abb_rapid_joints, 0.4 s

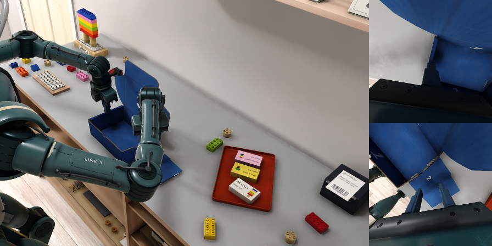R joints 62 42 -63 100 73 -92 -13, 482 -179 105, 7 13 -99, 90 -44 0, 42. L joints 78 25 -89 92 70 -89 66, 495 96 86, 13 10 -99, -2 -99 -11, 0. Torso joints 396. Base. Camera -123 -966 954, 55 57 -61, 73 -68 3
T_ROB_R: MoveAbsJ [61.7,42.3,-62.9,99.7,72.7,-91.7,-12.8], vmax, fine, tool0;
T_ROB_R: g_MoveTo 41.8;
T_ROB_L: MoveAbsJ [78.4,25.1,-89.0,91.9,70.1,-89.0,65.6], vmax, fine, tool0;
T_ROB_L: g_MoveTo 0.0;
Set_torso [395.6];
Set_base [0.0,0.0,0.0];

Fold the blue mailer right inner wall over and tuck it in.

T_ROB_R: MoveAbsJ [55.7,52.0,-58.8,104.7,68.7,-86.2,11.6], vmax, fine, tool0;
T_ROB_R: g_MoveTo 18.2;
T_ROB_L: MoveAbsJ [77.9,25.0,-89.4,91.4,69.5,-88.3,65.4], vmax, fine, tool0;
Set_base [0.1,0.0,0.0];
